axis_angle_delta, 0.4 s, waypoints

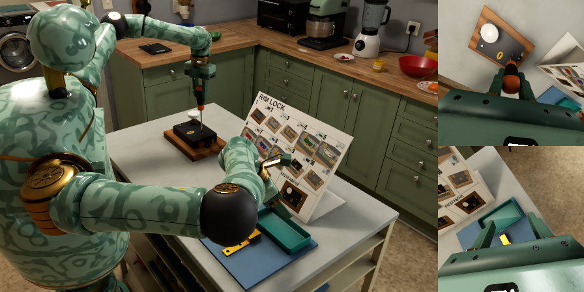R 541 -142 174, 58 1 -81, 0 -100 -1, 70. L 469 465 239, 0 -1 -100, 66 -75 0, 28. Base. Camera 188 -811 797, 23 82 -52, 96 -27 0

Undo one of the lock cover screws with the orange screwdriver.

right position: 0.0 0.0 0.0
left position: 0.2 0.1 0.1; rotation: 0.00 0.00 -1.00 52.5; gripper: 0.0
base: 0.0 0.0 0.0
